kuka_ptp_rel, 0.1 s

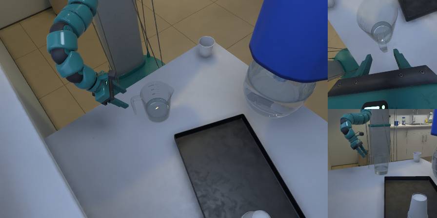R joints 74 7 -25 16 -13 -36 -111, 580 -358 849, 26 51 -82, 89 -45 -1, 62. Torso joints 836. Camera 1122 -548 1584, -46 31 -83, 62 78 -5

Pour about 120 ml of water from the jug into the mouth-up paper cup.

PTP_REL {A1 0.68, A2 0.37, A3 0.32, A4 -1.26, A5 1.10, A6 1.19, A7 0.62}
GRIP(46.0)
